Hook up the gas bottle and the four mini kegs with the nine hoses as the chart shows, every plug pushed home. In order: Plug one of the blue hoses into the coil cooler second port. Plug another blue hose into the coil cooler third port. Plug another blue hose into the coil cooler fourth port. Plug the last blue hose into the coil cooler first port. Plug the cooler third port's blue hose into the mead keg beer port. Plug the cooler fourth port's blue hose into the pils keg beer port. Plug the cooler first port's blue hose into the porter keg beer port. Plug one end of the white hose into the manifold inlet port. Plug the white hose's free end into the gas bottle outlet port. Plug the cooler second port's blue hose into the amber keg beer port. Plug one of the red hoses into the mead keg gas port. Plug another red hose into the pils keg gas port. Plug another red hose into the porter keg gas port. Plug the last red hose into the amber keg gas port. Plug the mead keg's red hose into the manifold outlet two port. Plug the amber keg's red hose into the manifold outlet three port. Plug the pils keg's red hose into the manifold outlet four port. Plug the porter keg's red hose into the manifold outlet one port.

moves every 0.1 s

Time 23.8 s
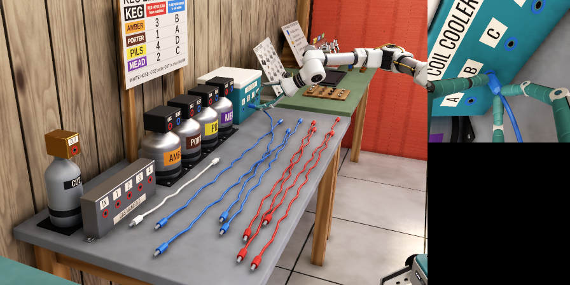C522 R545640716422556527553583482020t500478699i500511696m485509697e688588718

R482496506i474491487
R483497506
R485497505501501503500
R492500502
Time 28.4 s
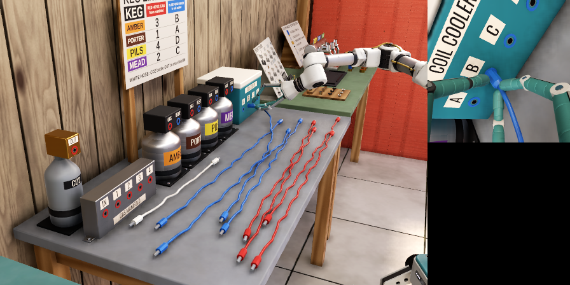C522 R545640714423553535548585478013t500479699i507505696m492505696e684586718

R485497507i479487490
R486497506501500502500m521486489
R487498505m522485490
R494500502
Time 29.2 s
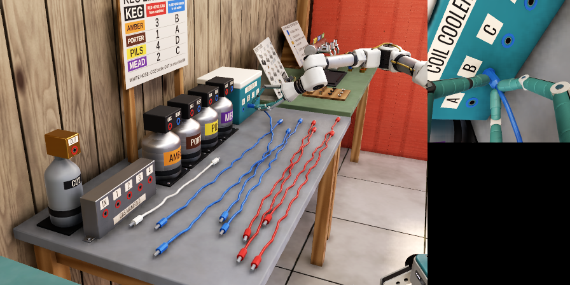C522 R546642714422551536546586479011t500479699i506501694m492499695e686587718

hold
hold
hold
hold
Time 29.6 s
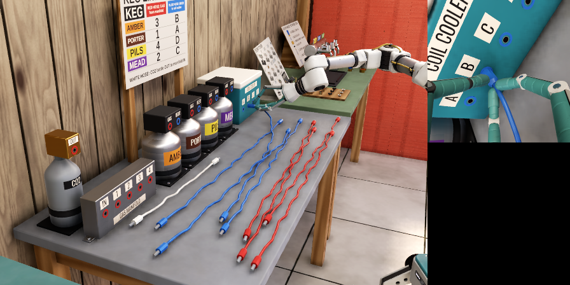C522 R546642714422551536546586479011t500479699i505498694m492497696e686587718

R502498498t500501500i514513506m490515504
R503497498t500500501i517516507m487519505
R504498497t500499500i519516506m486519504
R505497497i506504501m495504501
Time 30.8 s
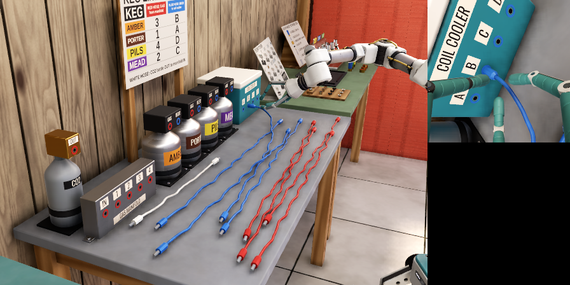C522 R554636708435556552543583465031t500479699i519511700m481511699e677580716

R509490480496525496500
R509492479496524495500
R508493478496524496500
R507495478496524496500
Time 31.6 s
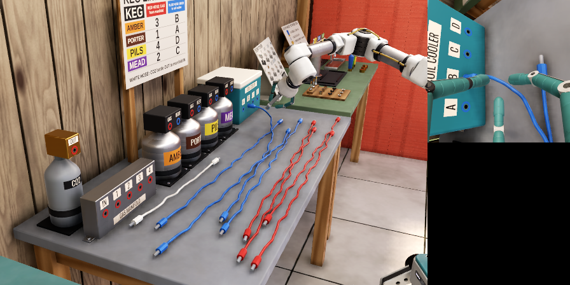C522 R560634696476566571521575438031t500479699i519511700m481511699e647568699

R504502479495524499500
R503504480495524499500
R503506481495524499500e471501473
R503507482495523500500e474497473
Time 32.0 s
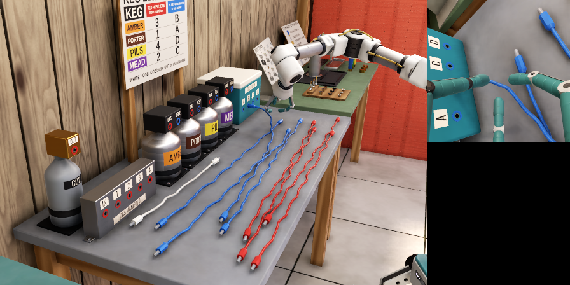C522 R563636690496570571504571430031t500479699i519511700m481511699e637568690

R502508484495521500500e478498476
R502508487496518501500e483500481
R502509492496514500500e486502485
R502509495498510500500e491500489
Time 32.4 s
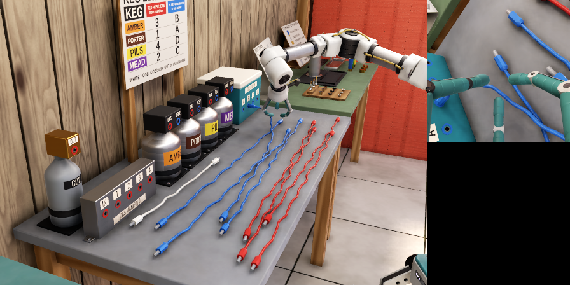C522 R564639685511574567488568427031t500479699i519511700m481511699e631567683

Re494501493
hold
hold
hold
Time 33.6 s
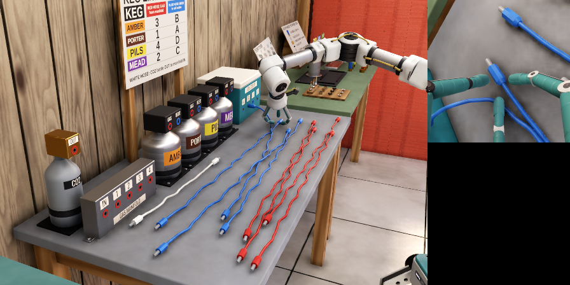C522 R567651695515575565483566427030t500479699i519511700m481511699e633571688

R501509501
hold
R502505501m499504502
Ri499502500m499506502
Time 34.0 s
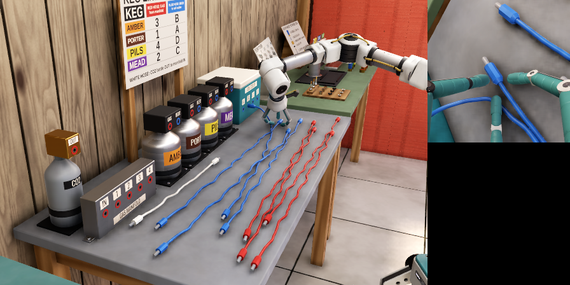C522 R567653695514575565483566427028t500479699i519509699m482506698e633572688

Rm499507502
Rm499508503
Ri499503501m499509503
Ri498501501m523491493
Ri475488490m524491492
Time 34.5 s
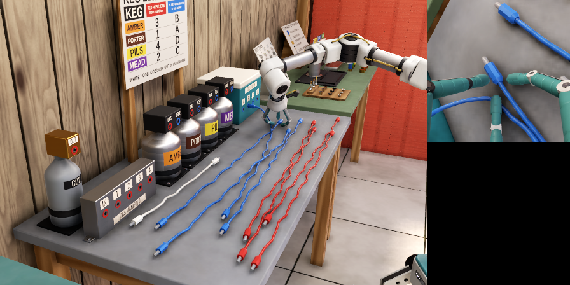C522 R567653695513575564483566427024t500479699i518508699m486504698e633572688

Rm521492492
Ri481492492
Ri481493492
Rm510499497
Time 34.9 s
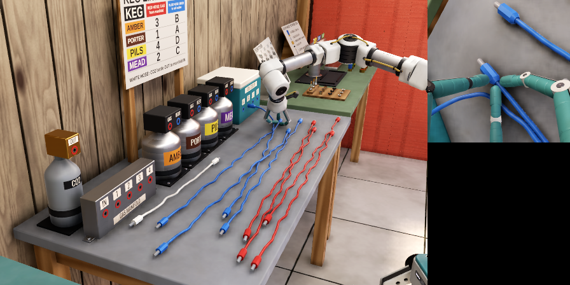C522 R567654696515575564483566427012t500478699i511502697m497497693e633573688

hold
hold
hold
hold
Ri509511503m481517507
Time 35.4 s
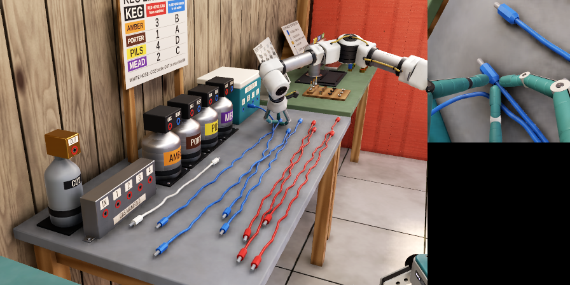C522 R567654696515575564483566427012t500478699i511502697m497497693e633572688

Ri510513503m478521508
R501497499t500501501i513512504m477521508
R501497499i511511503m484515504
R500494498i509510503m487513504
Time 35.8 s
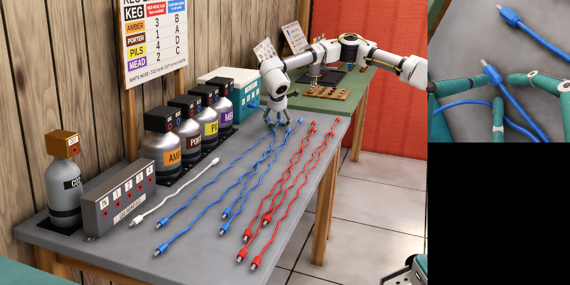C522 R567652696515575565483566427031t500479700i519511699m480511699e633572688

R499488496m489512503
R496482490t500499500
R493477482i502503501
R492475477i496495499m499500500
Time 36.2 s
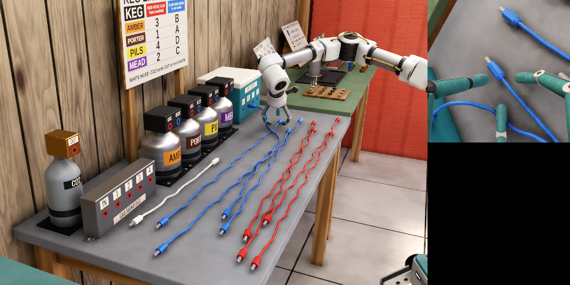C522 R566647692515575564483566427045t500478700i525518701m472521702e633570687

R491478476i494493499m502497500
R493483480i495494498m504495499
R494487484m506494499
R497491489m507494498
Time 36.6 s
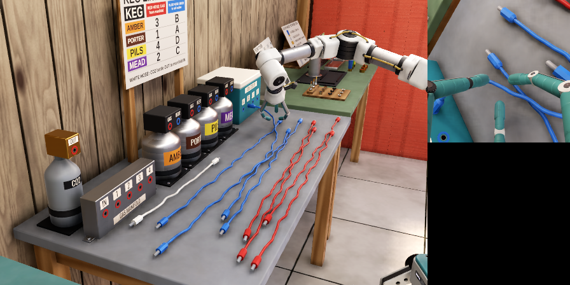C522 R563642686515575564483566427034t500478700i519511699m477515701e629568682

Rm505495498
Rm503497499
hold
hold
R507507512501503500500
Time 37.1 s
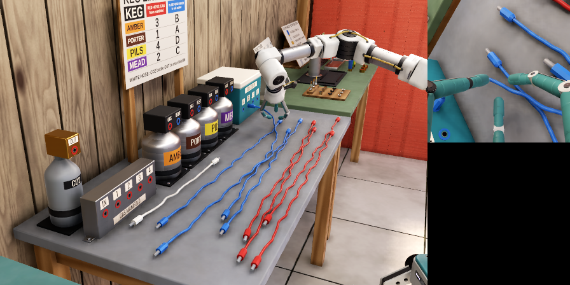C522 R563641686515575564483566427030t500478700i519511699m481511700e629567682

R512515524501506499500
R515522531501508499500e506511511
R513523528501508500500e504512509
R509521519
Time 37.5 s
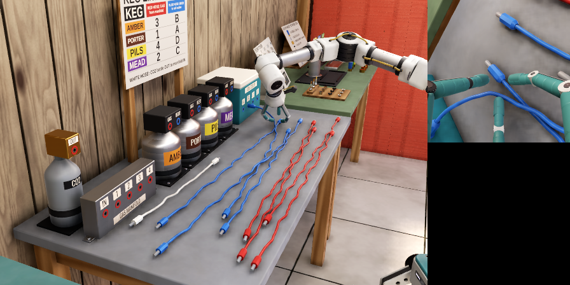C522 R567648695520574564477567429030t500478700i519511699m481511700e631570685

R505518510500503500500
R503514504
R502510501
hold
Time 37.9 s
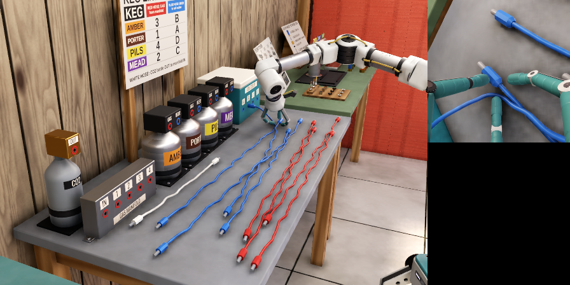C522 R567653696522574563476567430029t500478700i519509699m480507699e631573686

R502503500i500501501m501504501
Ri500502501m502505501
Ri500503501m502507501
Ri500504501
Rm502508501
Ri499502501m524491493
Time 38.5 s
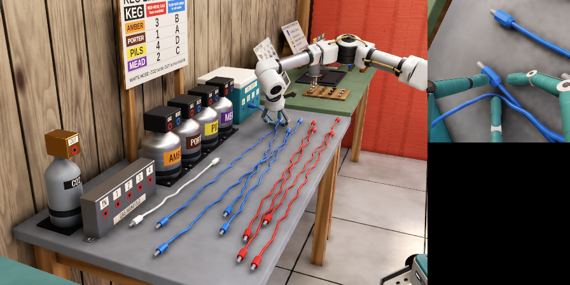C522 R567653696521574563476567430029t500478700i518509699m480507699e631573686

Ri476488491m524491492
Ri476489491m523491492
hold
hold
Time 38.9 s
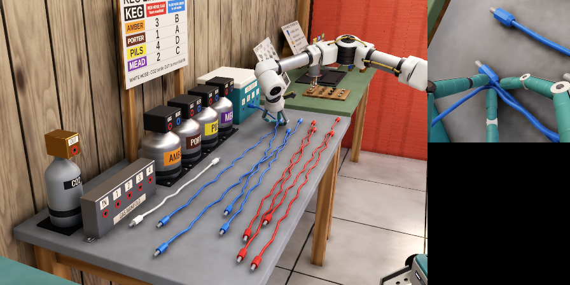C522 R567654697522574563476567430016t500478700i509503696m490494695e631573686

hold
hold
hold
hold
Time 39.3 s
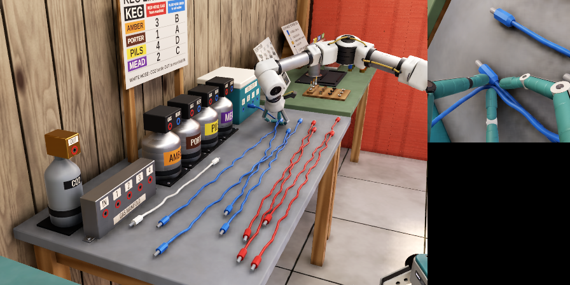C522 R567654697522574564476567430016t500478700i509503696m490494695e631573686

hold
Rt500501500i512509504m490520506
Rt500501499i514511504m488524506
R502497499i514510504m488524505
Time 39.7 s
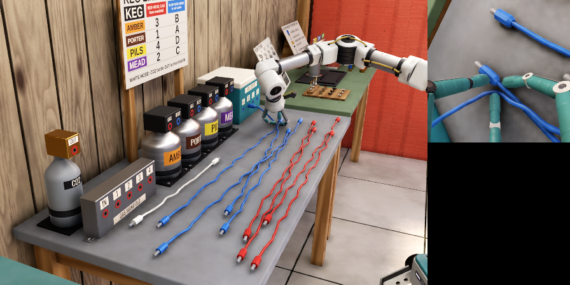C522 R568653697522574564476567430024t500479700i514507698m483505699e631573686

R501496498i511510504m493517503
R500493498i509509502m495515502
R499487495i507508502m495514502
R495481489
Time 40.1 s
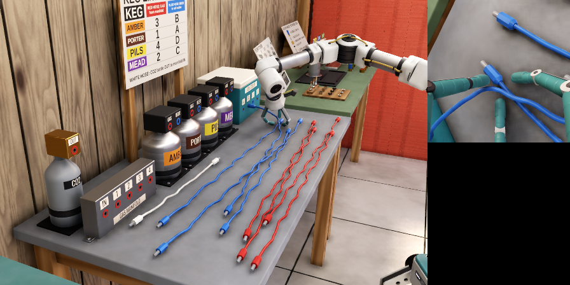C522 R568651697522574563476567430038t500479699i524515701m479516700e631572686

R492476482i499500500m497507501
R490475478i494495499m502496500
R489478476i494494499m504489499
R491483480i496496499m504489499
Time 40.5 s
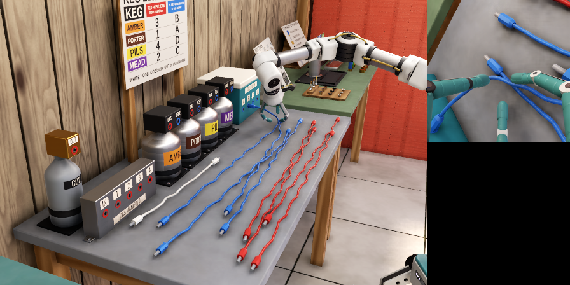C522 R564644691522574563476567430036t500479699i521513700m478517701e628569682

R493487484i498498499m503494499
R496491490m502498499
hold
hold
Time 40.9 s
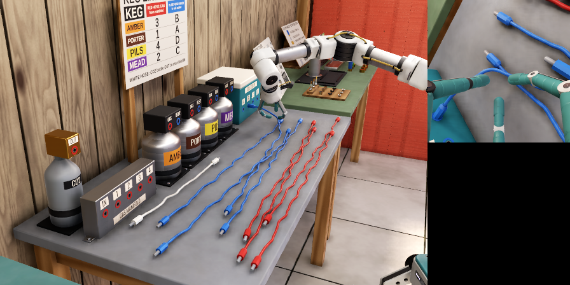C522 R562641687522574563476567430030t500479699i519511700m482511699e626568678

hold
hold
R508507512500502500500
R515515524500503501500
R519522531500504501500
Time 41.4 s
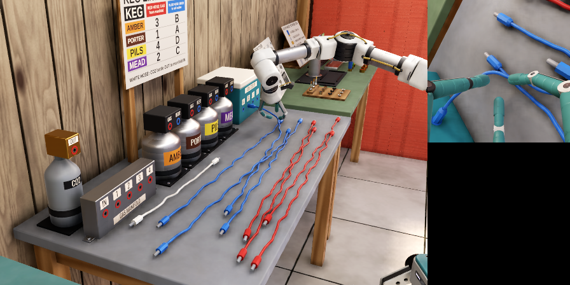C522 R564643690523574563475567430030t500479699i519511700m482511699e628569681

R518524528500504501500
R512522519500503500500
R507519510
R504514504
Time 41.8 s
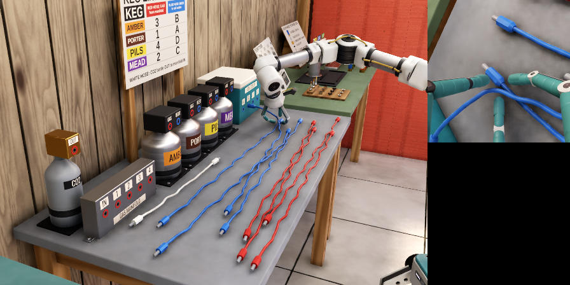C522 R568651697525574562472567431030t500479699i519511700m482511699e631573686

R502509501
hold
hold
Ri500503501
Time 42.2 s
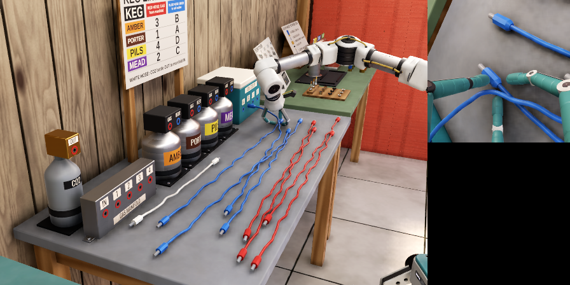C522 R568653697525575562472567431028t500479699i519508699m482508699e631574686

Ri500504501m499503501
Rm499504501
Ri500505502m499504502
Ri476489492m523489492
Ri476489491m524489491
hold
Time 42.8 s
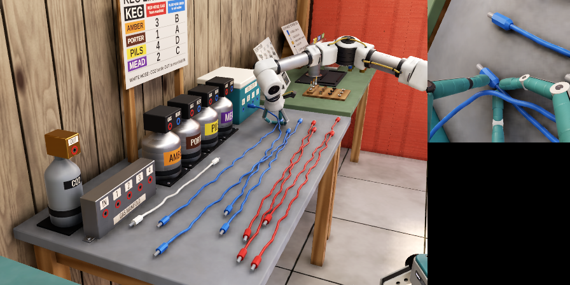C522 R569654698525574562472567431012t500478699i508502696m492502696e631574686

hold
Rt500501500
hold
hold
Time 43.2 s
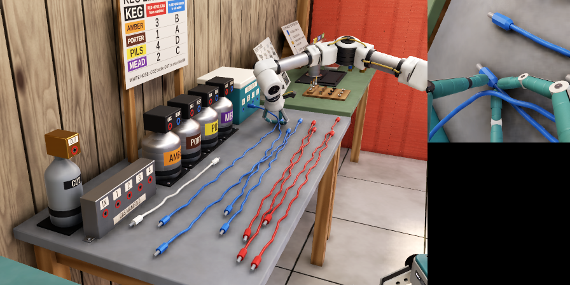C522 R569654698525574562472567431012t500477699i508500695m492501695e631574686

hold
hold
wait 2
R504493498501499500500
R507487497501496500500i486497495
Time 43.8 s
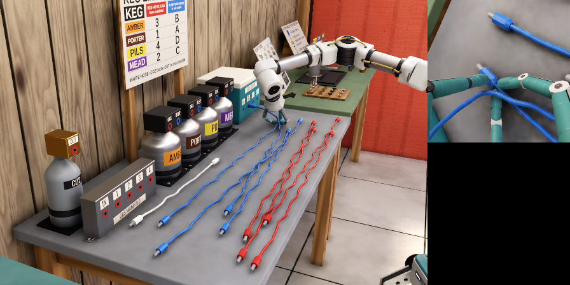C522 R569653698525574562473567431012t500477699i508500695m492501695e631574686

R509482497501490500500
R511480497501485500500e517485513
R511478499502480500500
R511477501502478500500
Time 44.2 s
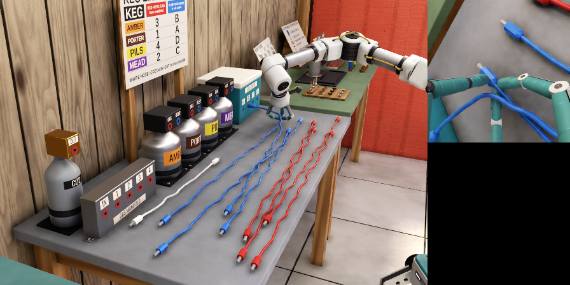C522 R571648697515573566483568429012t500478699i507500695m492501695e636569690

R511477505502477499500
R510477507502476499500
R509478510503476500500
R507479512503476500500
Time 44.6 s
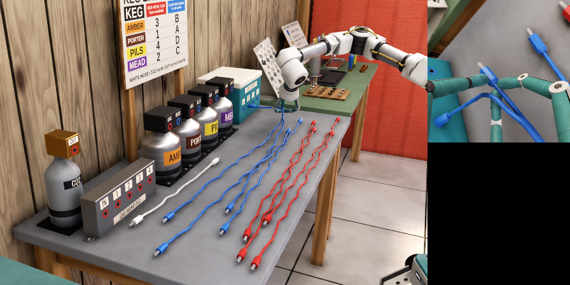C522 R573641700497572570503570428012t500477699i507500695m492500695e647566698

R505481515503476500500
R504483518502476500500
R502486520502476501500
R500489521502476501500
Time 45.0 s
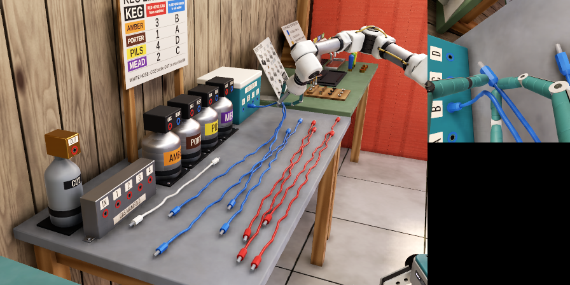C522 R573635706478570568522571433012t500477699i507500695m492501695e661567707

R498492522502476501500
R497495522503476501500
R496498522503476502500
R495502522502476502500
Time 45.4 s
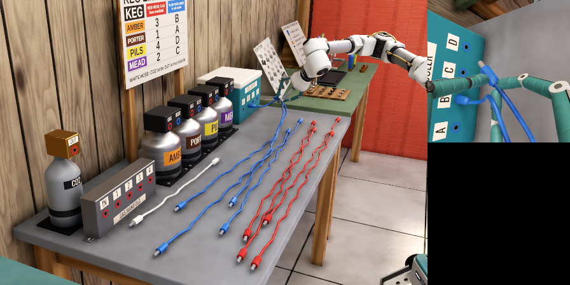C522 R570634713459568561538573443012t500477699i507500695m492501695e676575715

R493505521502476502500
R493508521502476502500
R492511519502476502500
R492513517502477502500
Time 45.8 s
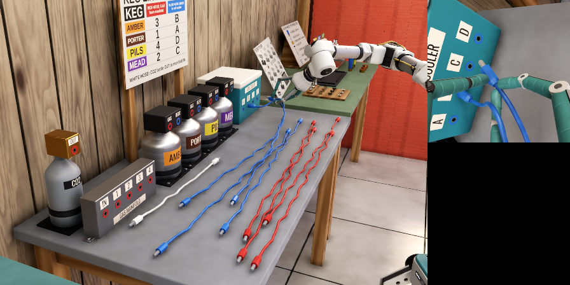C522 R566636719443566549551575457012t500478699i507500695m492500695e690587719

R493513513502479502500
R494512510501481502500
R495510507501485502500
R496508505500490502500
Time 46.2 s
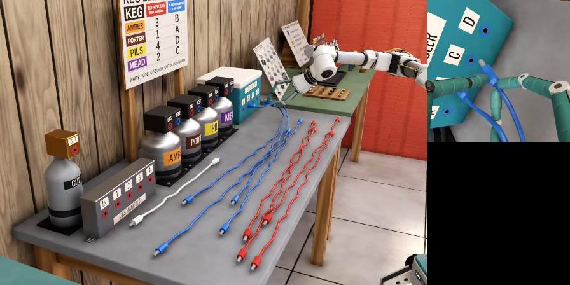C522 R563641722433565536558576470012t500478699i507500695m492500695e699594719

R498506503500494501500
R499503501500497501500
hold
hold
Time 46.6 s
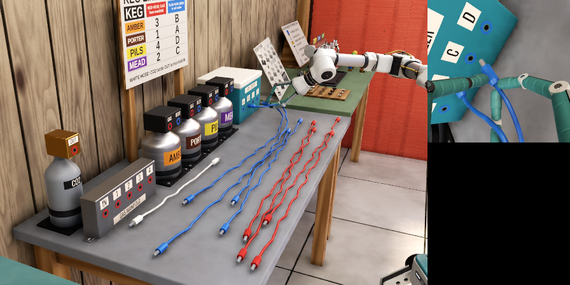C522 R562643723430564532558577473012t500478699i507500695m492500695e701595719

R501498499
hold
hold
R498497501499494497500
R494496504498488495500
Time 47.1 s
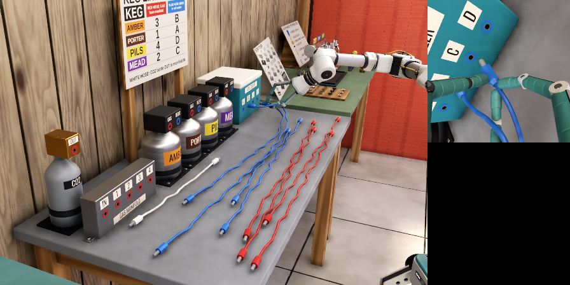C522 R562643723430565530560576475012t500478699i507500695m492500695e701595719

R491494507498484494500
R490493508498483495500
R490493507499487496500
R491495505
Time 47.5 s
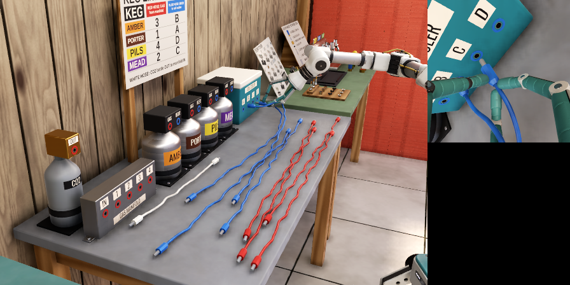C522 R559642725431570517568571484012t500478699i507500695m492500695e699594719

hold
R497498501
hold
hold
hold
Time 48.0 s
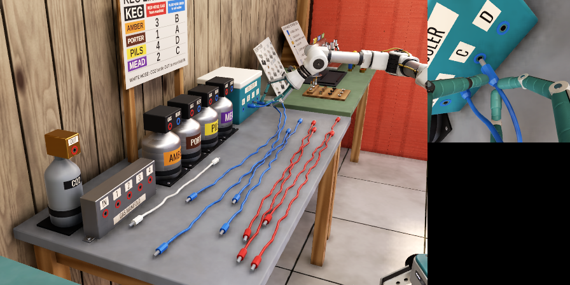C522 R557642726431570516569571485012t500478699i507500695m492500695e697593719

hold
R500498499
R498498499
R496498501
R494498502
R493498502500500501500
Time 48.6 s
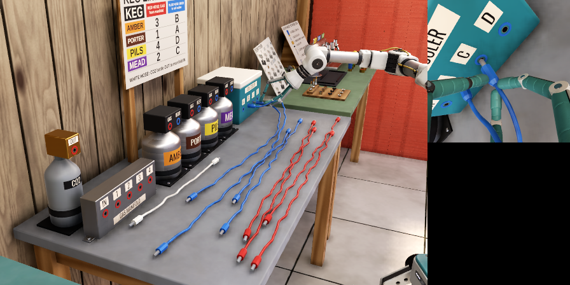C522 R556642726431570516569571485012t500478699i507500695m492500695e696592719

R492498502501503505500
R491498503502506509500
R490498503503509512500i485495494m514496495
R488498503504510514500i484493493
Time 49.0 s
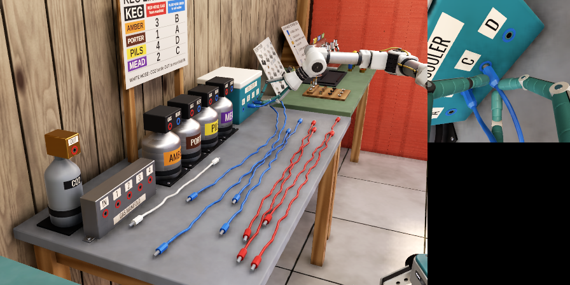C522 R553641727426565521562576483012t500478699i507502695m491502695e696592719

R486498504505510514500i482492492
R483496505505510514500i481491491
R482496505i481489491
R484496504502504506500
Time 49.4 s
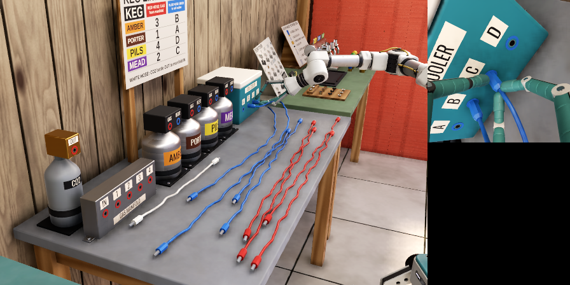C522 R550641729422553532550585481015t500478699i506507695m491507695e695592719

R485495504m517490494
R486497504m519489493
R493499501
R501501498
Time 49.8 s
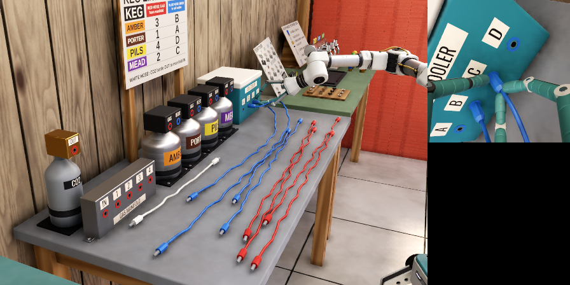C522 R550640729421552533548585480017t500478699i506508694m491508694e695592719

R505502496
R508502494m519490493
R506500495
R504498496i479491491
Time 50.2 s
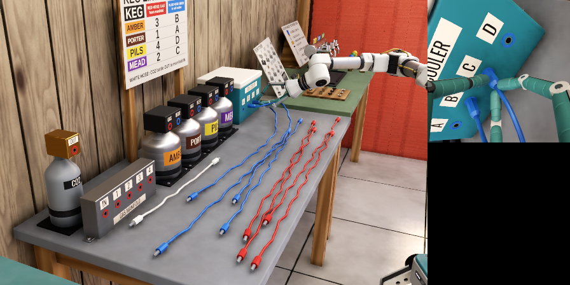C522 R552642728421551533547586481012t500478699i506500694m491500694e697593720

hold
R502496497500499501500
hold
hold
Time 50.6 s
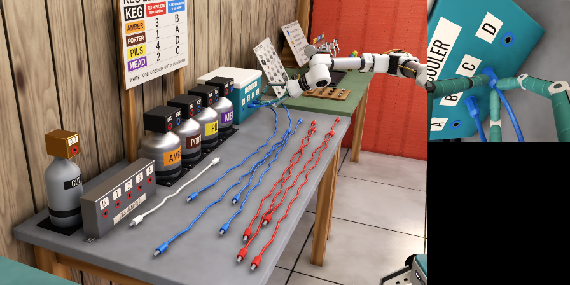C522 R552642728420551533547586481012t500478699i506500695m491499694e698594719

hold
Ri515513506m488514506
R503497497i517516506m486516506
R505498497i518515505m485515506
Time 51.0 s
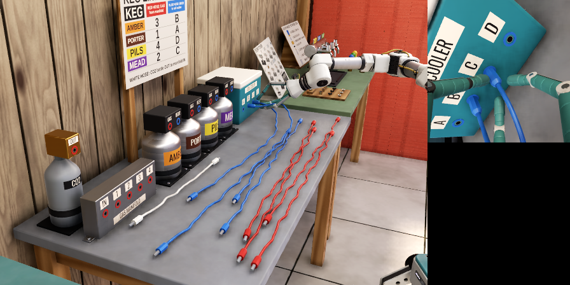C522 R552641727420550533546587481033t500478699i520513700m480514700e698594719

R506498498i505503501m491507502
R510497495499501498500i497497499m496503501
R515496491498502496500i495496499m500499500
R523495484497504493500i497497499m502497499
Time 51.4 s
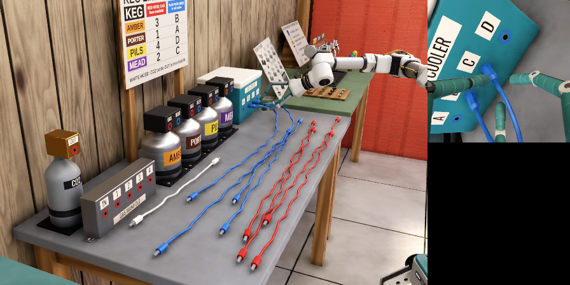C522 R556641726422553533548585479037t500478699i519512700m475517701e700595719

R532495479496505490500m504496499
R539495474494507488500m504496499
R543495471494509487500m504496499
R545496467494513489500m504497499
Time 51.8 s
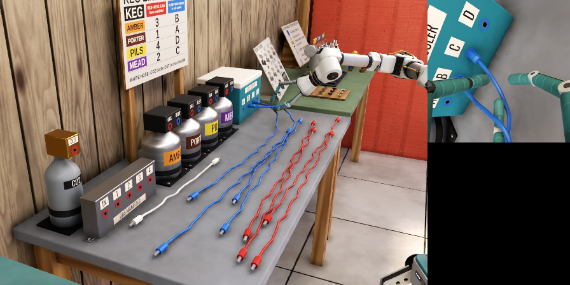C522 R568641718432564536556577470032t500479699i519511699m480512700e703596719

R545497464495516491500m503498499
R545499463495519492500
R546499462496520493500m504503499
R543499462496521495500m505504499
